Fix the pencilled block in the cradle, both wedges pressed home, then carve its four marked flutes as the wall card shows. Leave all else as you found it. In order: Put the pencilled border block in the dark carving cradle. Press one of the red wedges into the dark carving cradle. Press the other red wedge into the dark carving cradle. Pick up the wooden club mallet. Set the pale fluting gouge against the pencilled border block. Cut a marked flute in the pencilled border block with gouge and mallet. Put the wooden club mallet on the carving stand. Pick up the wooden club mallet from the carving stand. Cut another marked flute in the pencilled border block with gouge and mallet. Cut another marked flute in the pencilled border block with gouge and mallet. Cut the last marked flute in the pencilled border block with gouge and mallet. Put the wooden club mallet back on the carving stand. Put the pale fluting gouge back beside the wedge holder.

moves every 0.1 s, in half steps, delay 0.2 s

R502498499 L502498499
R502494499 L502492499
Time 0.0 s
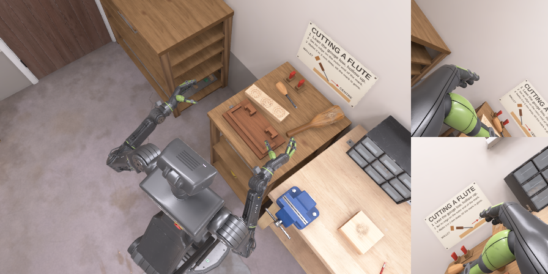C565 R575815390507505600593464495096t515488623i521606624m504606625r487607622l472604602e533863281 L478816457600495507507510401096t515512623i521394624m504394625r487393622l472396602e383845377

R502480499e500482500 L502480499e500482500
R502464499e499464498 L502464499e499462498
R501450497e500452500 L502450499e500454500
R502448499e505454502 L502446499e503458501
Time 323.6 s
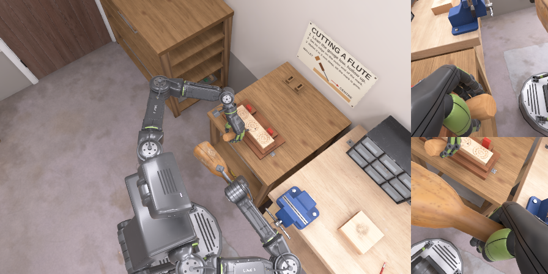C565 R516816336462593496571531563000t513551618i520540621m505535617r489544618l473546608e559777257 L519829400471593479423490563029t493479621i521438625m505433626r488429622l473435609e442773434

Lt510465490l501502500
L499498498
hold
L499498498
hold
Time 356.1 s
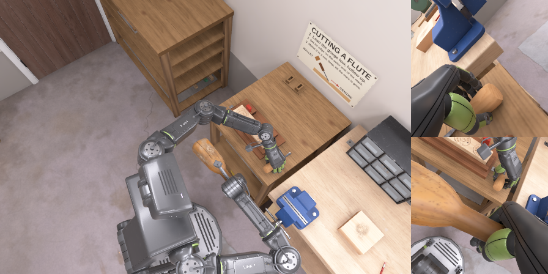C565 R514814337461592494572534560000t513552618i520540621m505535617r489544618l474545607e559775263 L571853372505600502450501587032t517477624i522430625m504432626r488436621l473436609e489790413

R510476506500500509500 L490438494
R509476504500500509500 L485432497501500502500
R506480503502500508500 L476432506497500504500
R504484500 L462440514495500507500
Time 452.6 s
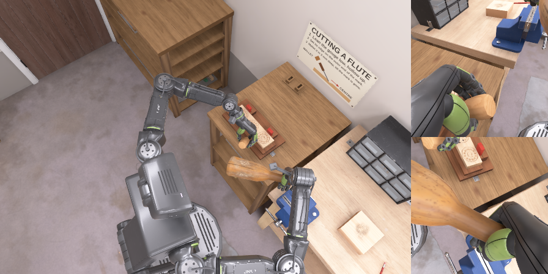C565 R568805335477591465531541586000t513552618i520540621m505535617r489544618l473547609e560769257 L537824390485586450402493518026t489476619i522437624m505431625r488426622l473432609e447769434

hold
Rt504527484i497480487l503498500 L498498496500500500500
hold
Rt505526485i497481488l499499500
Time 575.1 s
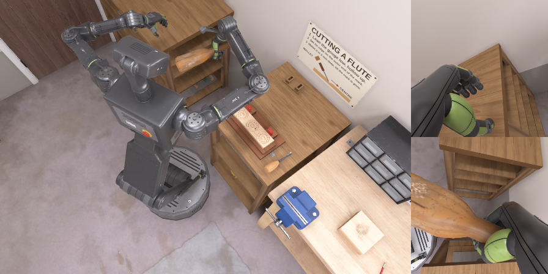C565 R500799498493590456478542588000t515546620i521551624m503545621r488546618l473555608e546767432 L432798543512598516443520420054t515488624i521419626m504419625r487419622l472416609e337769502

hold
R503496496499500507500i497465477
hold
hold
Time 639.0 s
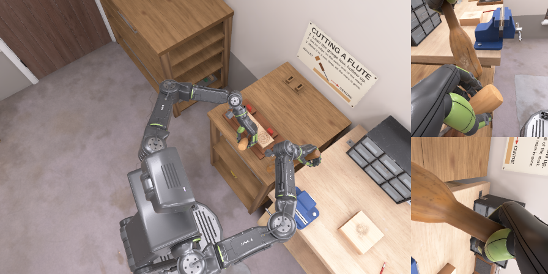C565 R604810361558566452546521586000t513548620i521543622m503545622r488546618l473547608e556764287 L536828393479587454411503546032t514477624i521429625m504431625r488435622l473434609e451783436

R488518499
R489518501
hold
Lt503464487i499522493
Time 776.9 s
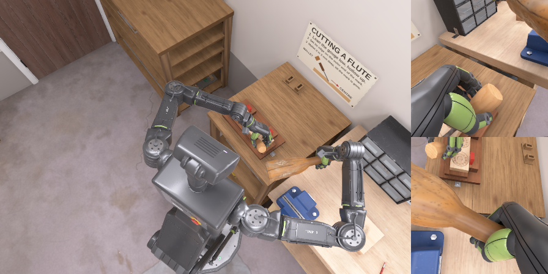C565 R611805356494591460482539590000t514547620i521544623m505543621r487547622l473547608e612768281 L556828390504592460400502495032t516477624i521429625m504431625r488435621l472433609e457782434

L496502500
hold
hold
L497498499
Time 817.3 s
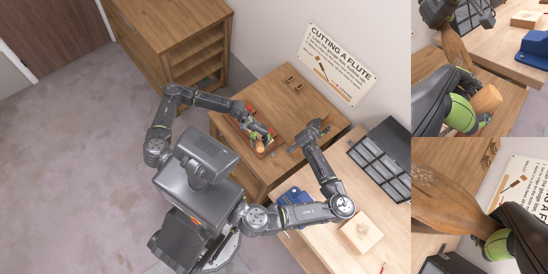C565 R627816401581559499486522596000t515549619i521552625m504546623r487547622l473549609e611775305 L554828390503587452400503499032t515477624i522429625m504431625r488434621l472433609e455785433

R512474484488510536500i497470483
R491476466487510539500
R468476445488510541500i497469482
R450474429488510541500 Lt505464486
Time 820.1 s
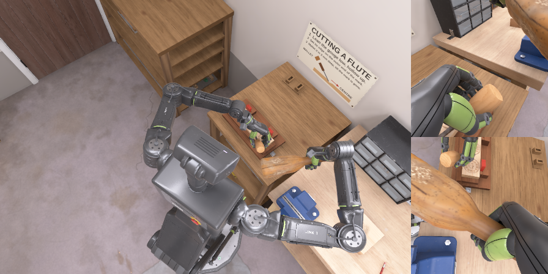C565 R600804355493590457480541589000t515549620i521552626m504545623r487547622l473549609e612767280 L554828389503588452400503499032t515477624i522429625m504431625r488435621l472433609e455785433

R503494501500496509500 L498492501
R510494501502492512500 L498490501
R511494503502490512500 L498496501
R509494504501492511500 L497504499
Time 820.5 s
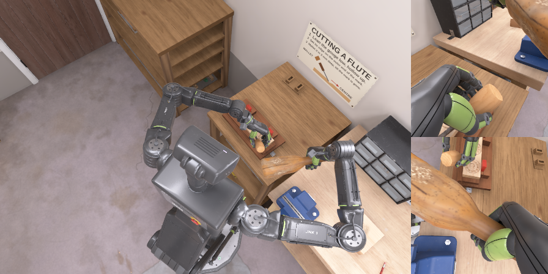C565 R601804355492590457478541589000t515549620i521552626m504545623r487547622l473549609e612767281 L554827390504587452400503499032t515477624i522429625m504431625r488435621l472433609e455785433

hold
R497494499501498506500
hold
hold
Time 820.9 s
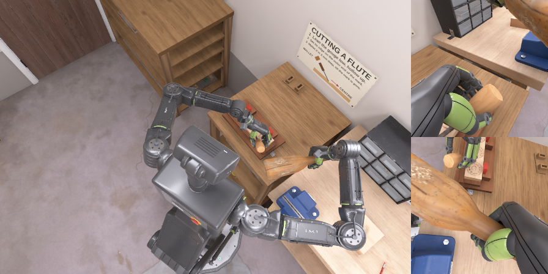C565 R603804355490590457472539588000t515549620i521552626m504545623r487547622l473549609e612768282 L554828390503587452400503499032t515477624i522429625m504431625r488435621l472433609e455785433

hold
Rt509536474i497467481
L496498502
L496498505
L497498504
hold
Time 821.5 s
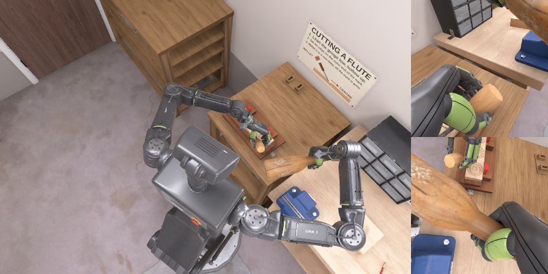C565 R603804355490590457472538588000t515549620i521552626m504544622r487547622l473549609e612768281 L554828390503588452400503499032t515477624i522429625m504431625r488435621l472433609e455785433

L497498499
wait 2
L495492498
L495490498
L495496498
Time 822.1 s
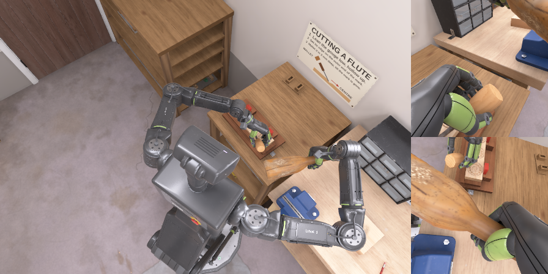C565 R603804355490590457472538588000t515549620i521552626m504544622r487547622l473549609e612768281 L554828390503588452400503499032t516477624i522429625m504431625r488435621l472433609e455786433

L495504498
hold
hold
R496500509501504502500
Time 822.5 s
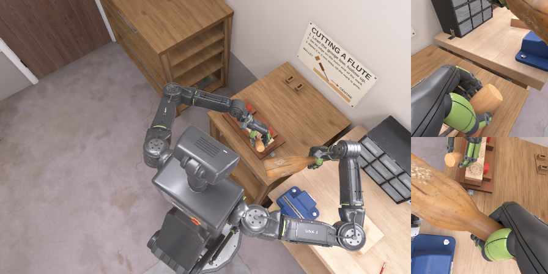C565 R603804355490590457472538588000t515549620i521552626m504544622r487547622l473549609e612768281 L554828390503587452400503499032t515477624i522429625m504431625r488435621l472433609e454786433

R491532546507520496500 L497498499t504464487i498522493m501511496r500504499
R483566586514538488500
R481578612515546485500i496467480 L497500499
R483558600512536489500
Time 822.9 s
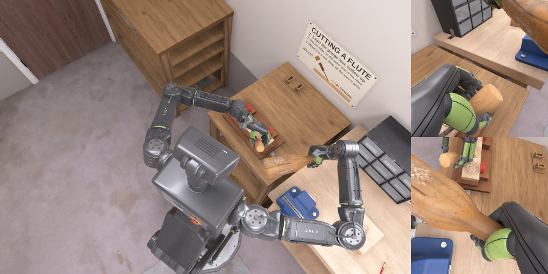C565 R602807359490591460478537590000t515549620i521552626m504544622r487547622l473549609e612769283 L554828390503588452400503499032t515477624i522429625m504431625r488435621l472433609e454786433

R497478474499492507500 L497496495
R511404351488454525500i496471483l501498499
R513408355492458523500i496470482e493468411
R500454432499478514500i496468481
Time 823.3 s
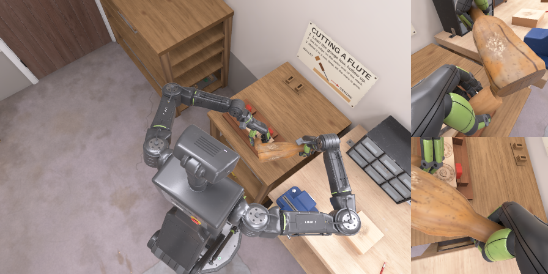C565 R600817373490593466494534594000t514548620i522550625m504544622r487547622l472550609e613772290 L554829391503587451400503498032t514478624i521430625m504431625r487435621l472433609e454786433

R498486488
hold
hold
R497492499
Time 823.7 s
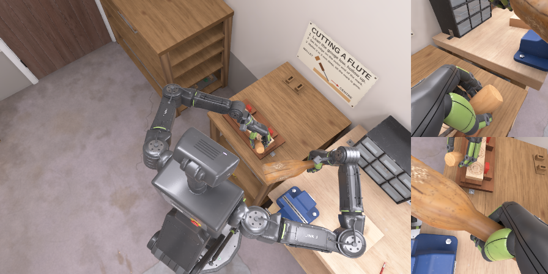C565 R602806352490591460473536589000t515549620i522551626m504544622r487547622l473548608e611768277 L554828389503588452400503499032t515478625i521430625m504432625r488436621l472433609e454786433

hold
hold
R495492496
R495492496 L495496496
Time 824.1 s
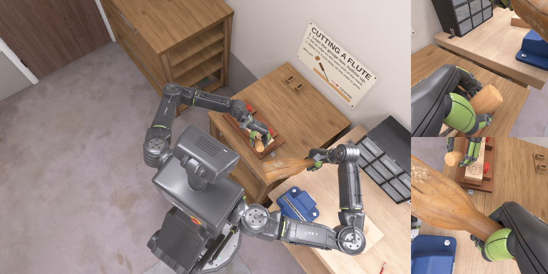C565 R602806354490591460473536589000t515548620i522551626m504543622r487547622l473548608e611768278 L554828390503587452400503499032t515478625i521430625m504432625r488436621l472433609e454786433

R496492497
hold
L497498499
R497494499
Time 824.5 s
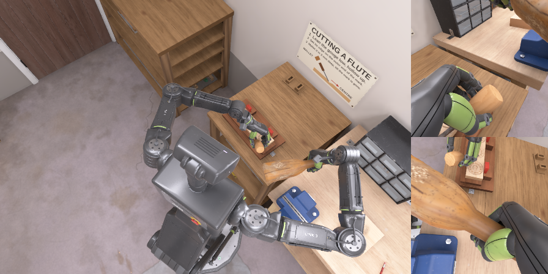C565 R602806353490591460473536589000t515548620i522551626m504543622r487547622l473548608e611768277 L554828389503587452400503499032t515478625i521430625m504432625r488436621l472433609e454786433

hold
L497494499t504462486i499520494m500509497r500502500
L498490501
L500494500
L497502499t504463486r500501500
L497504499
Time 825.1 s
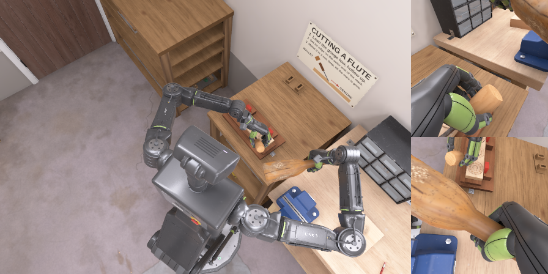C565 R602806352490591460473536589000t515548620i522551626m504543622r487547622l473548608e611768277 L554827390503587452400503499032t515478625i520430625m504431625r487435622l472433609e454785433

Le503494501
hold
Rt510536475i496467480
hold
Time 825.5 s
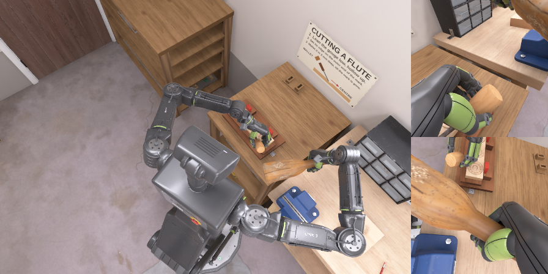C565 R602806353490591460473536589000t515548620i522551626m504543622r487547622l473548608e611768277 L554828390503588452400503499032t515477624i520429625m504431625r487435622l472433609e455785433

hold
L496498500
L495498503
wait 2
R496498509499504503500 L497498499
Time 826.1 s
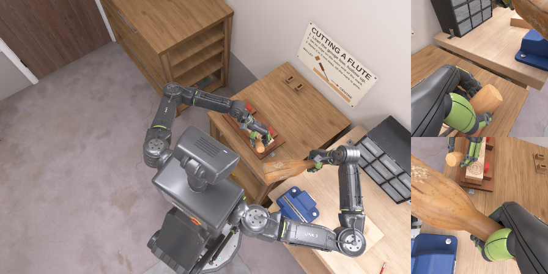C565 R602806352490591460473536589000t515548620i522551626m504543622r487547622l473548608e611768277 L554828390503588452400503499032t515477624i520429625m504431625r487435622l472433609e454785433

R495524557504518495500
R494554610509534488500
R491570635512544484500 L498500501
R488554609511536487500
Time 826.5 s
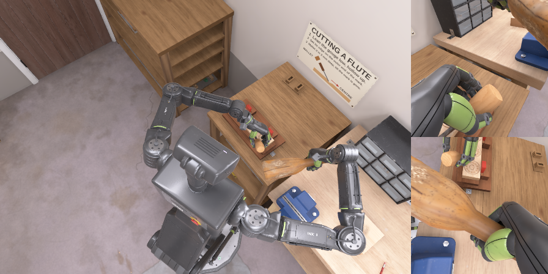C565 R602808357490592461479536591000t515548620i522551626m504543622r487547622l473548608e612768280 L554828390503588452400503499032t515477624i520429625m504431625r487435622l472433609e454785433

R498478476499492507500
R511402351488454525500t511537474i496470481 Lr501503499
R511410356491458521500i496468480
R501454429499478514500
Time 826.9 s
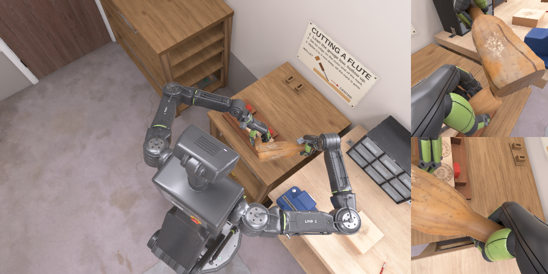C565 R601817373490593466494534594000t515548620i522550625m504543622r487547622l473548608e613771290 L554829392503587451400503498032t513477624i520430625m504431625r487434622l472433609e454785433

hold
Lr500504498
hold
hold
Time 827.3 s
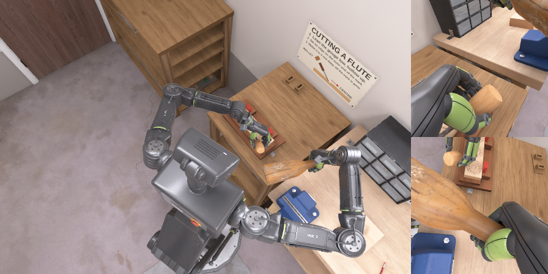C565 R603806353490591461473536589000t515549620i522551625m504543622r487547622l473548608e611768278 L554828389503588452400503499032t514477624i520429625m504431625r488434622l472433609e455785433

Lr500505499
hold
L497496495
L497496495r501502499
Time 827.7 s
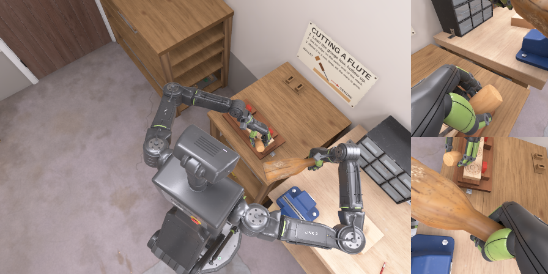C565 R603806354490591460474536589000t515549620i522551625m504543622r487547622l473548608e611768278 L554828390503587452400503499032t514478624i520429625m504431625r487435621l472433609e455785433

hold
hold
Lr500504499
hold
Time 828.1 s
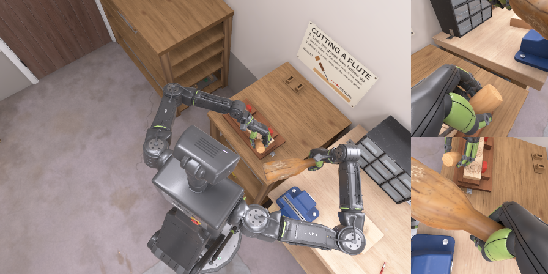C565 R603806354490591460474536589000t515549620i522551625m504543622r487547622l473548608e612768278 L554828389503587452400503499032t515478624i520429625m504431625r488435621l472433609e455785433

L497496499
L496490502496502502500
L496484505494502501500
L495486507494502501500
L494492506494502501500
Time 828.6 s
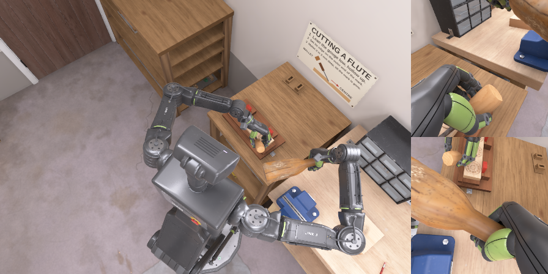C565 R603806354490591460474536589000t515549620i522551625m504543622r487547622l473548608e612768278 L554827390502587450400502499032t515478624i520429625m504431625r487435622l472433609e455785433

L496500502
L497504499
L497502499
hold
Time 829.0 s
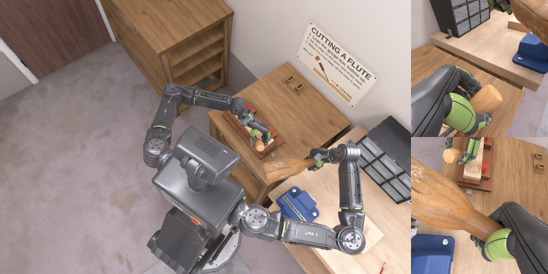C565 R603806354490591460474536589000t515549620i522551625m504543622r487547622l473548608e611768278 L554827390501585447400502500032t515478624i520429625m504431625r487436622l472433609e455786433

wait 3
L496498502
L496500505
L496500505
L496498502
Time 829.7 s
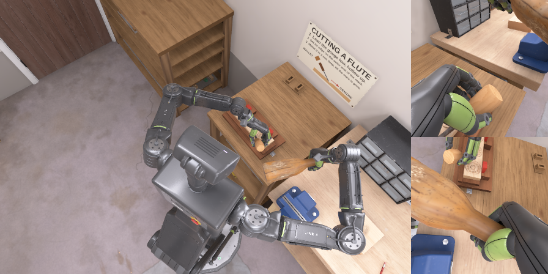C565 R603806354490591460474536589000t515549620i522551625m504543622r487547622l473548608e611768278 L554827391501585447400502500032t515478624i520429625m504431625r487436621l472433609e455786433

hold
Rt511536475i496466479
hold
L500496496t503464486i501521493r500502499
L501496493
L499498494
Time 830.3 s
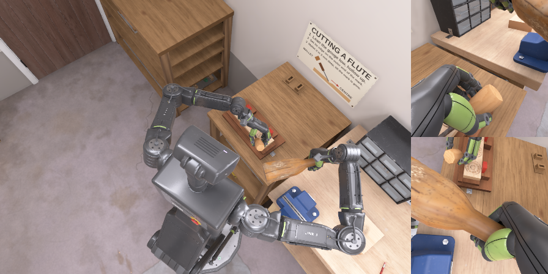C565 R603806354490591460474536589000t515549620i522551626m504543622r487547622l473548608e611768278 L554827391501585447400502500032t515478624i520429625m504431625r487436621l472433609e454786433

Lr501505499
hold
hold
L495492498
L493490499r500503499
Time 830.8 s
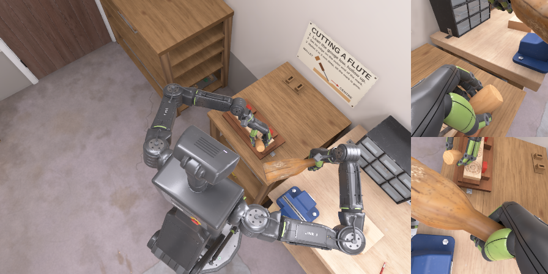C565 R603806354490591460474536589000t515549620i522551626m504543622r487547622l473548608e611768278 L554827390501585447400502500032t514477624i522430625m504431625r487435622l472433609e455786433

L493494499
L495502498
hold
L497500499
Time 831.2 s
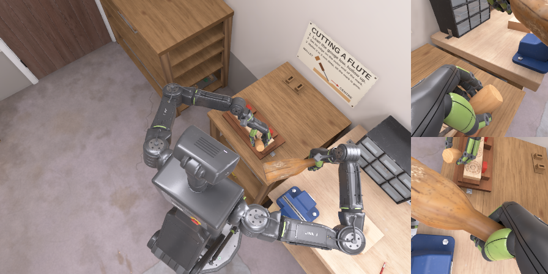C565 R603806354490591460474536589000t515549620i522551626m504543622r487547622l473548608e611768278 L554826390501585447400502500032t514477624i522430625m504431625r487435622l472433609e454786433

Lt504464487r501505498
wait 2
L496494500
L496490500
L496494500
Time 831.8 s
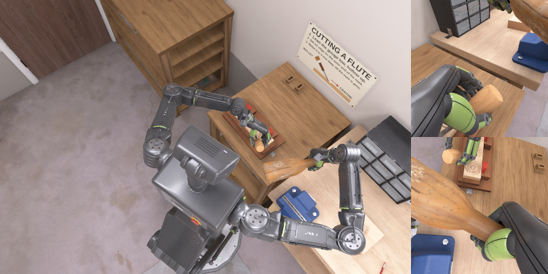C565 R603806354490591460474536589000t515549620i522551626m504543622r487547622l473548608e611768278 L554827390501585447400502500032t515477624i522430625m504431625r488435621l472433609e454786433

L496502500
hold
hold
hold
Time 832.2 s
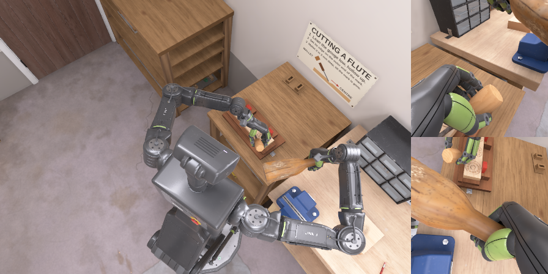C565 R603806354490591460474536589000t515549620i522551626m504543622r487547622l473548608e611768278 L553827390501585447400502500032t515477624i522430625m504431625r488435621l472433609e454786433

L496494500
L496490500
L496494500
L497502499
L497504499
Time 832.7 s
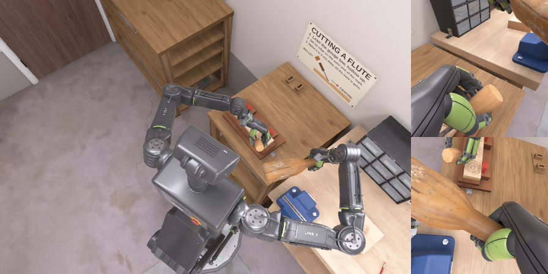C565 R603806354490591460474536589000t515549620i522551626m504543622r487547622l473548608e611768278 L553826391501585447400502500032t515477624i522430625m504431625r488435621l472433609e454786433

hold
hold
R489518547501526493500
R483544595502550483500e508506566 L496498497t505464487r500504499
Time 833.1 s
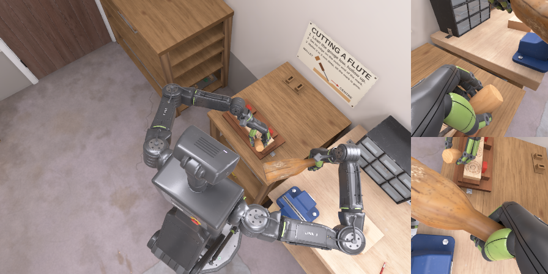C565 R603806354490591460474536589000t515549620i522551626m504543622r487547622l473548608e611768278 L553827391501585447400502500032t515477624i522430625m504431625r488435621l472433609e454786433

R482562623506556481500t512535475i496466478e507510585 L496500500
R487552602508540485500
R497478477499494507500t512536475 L498496496
R508402355489456526500i496469480 Lt508462486i498519494m500508497
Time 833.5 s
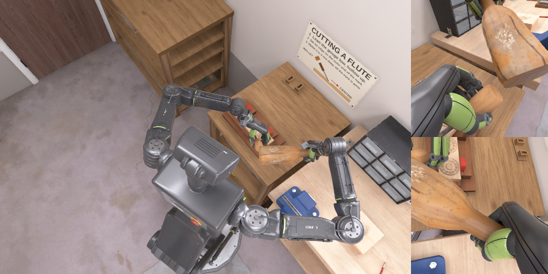C565 R601815370491593464503536593000t515549620i522550625m504543622r487547622l473548608e613770289 L553828391501585448400502500032t515478624i522430625m504431625r487435621l472433609e454787433

R509406357492460523500i496467479
R500454432498480513500t511535476i496465478
R497486490
R496494509
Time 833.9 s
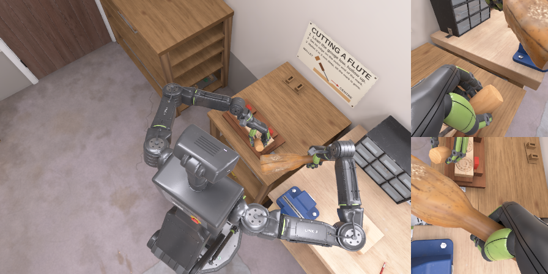C565 R602805354490590458483540590000t515549620i522551625m504542621r487547622l473548608e612767279 L553827390501585447400502501032t516478625i521430625m503432625r487436621l472433609e454787433

R497494506498500505500 Lt503463486i500521493r500502499
R497494499
hold
Lt502464486r501503499
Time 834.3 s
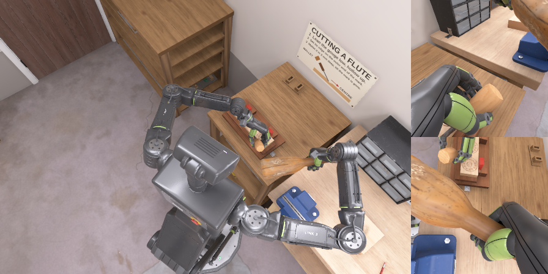C565 R602804354490590457481541589000t515549620i522551626m504542621r487547622l473548608e612767279 L553828391501585447400502500032t517477624i520429625m503432625r487436621l472433609e454787433

hold
hold
R497496506 L497498499
hold
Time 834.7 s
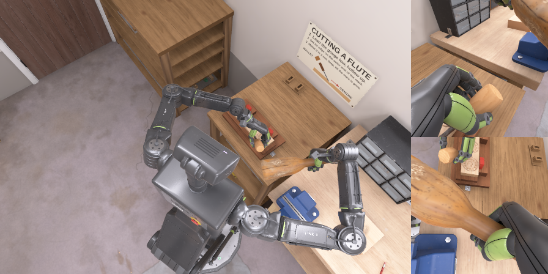C565 R602804353490590457481540590000t515549620i522551626m504542621r487547622l473548608e612767278 L553827390501585447400502500032t516477624i521429625m503431625r488436621l472433609e454787433

hold
L496496497
Lt501464486
L497494499
